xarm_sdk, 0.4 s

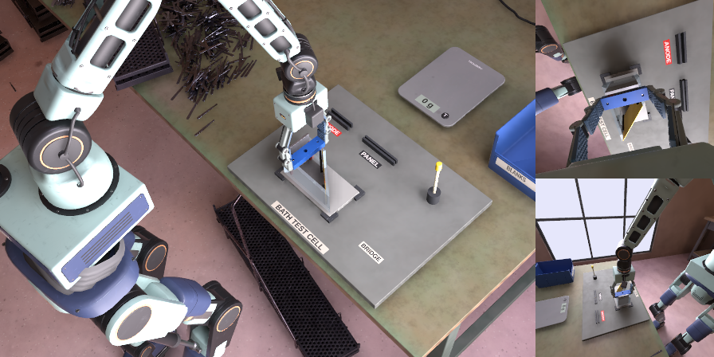R 439 -190 110, 0 -1 -100, 99 -16 0, 91. Camera -216 -786 1290, 38 43 -82, 64 -76 -9
arm.set_servo_cartesian([439.0, -189.8, 110.3, 179.8, 0.5, 80.8])
arm.set_gripper_position(563)

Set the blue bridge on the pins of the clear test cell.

arm.set_servo_cartesian([439.0, -189.8, 109.3, 179.7, 0.5, 80.7])
arm.set_gripper_position(668)
